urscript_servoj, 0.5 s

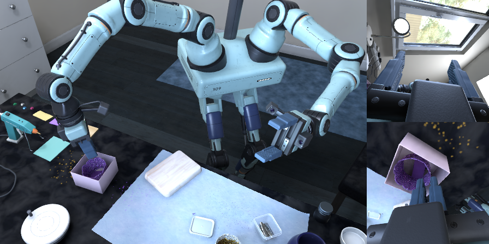R joints 61 36 14 60 -4 70 33, 278 -609 86, 8 18 -98, -99 -6 -9, 10. L joints 12 81 63 72 72 29 -73, 527 -210 247, 36 -88 31, -13 28 95, 76. Torso joints 286. Camera 920 -533 726, -71 22 -67, 30 95 0
servoj([1.0599, 0.6234, 0.2393, 1.0456, -0.0777, 1.2163, 0.5821]) # right
rq_move(227) # right
servoj([0.2065, 1.4206, 1.1052, 1.2612, 1.2523, 0.5115, -1.2723]) # left
rq_move(48) # left
set_torso([0.286])

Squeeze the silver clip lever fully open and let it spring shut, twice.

servoj([1.0393, 0.5287, 0.2328, 0.9211, -0.0598, 1.4316, 0.5952]) # right
rq_move(176) # right
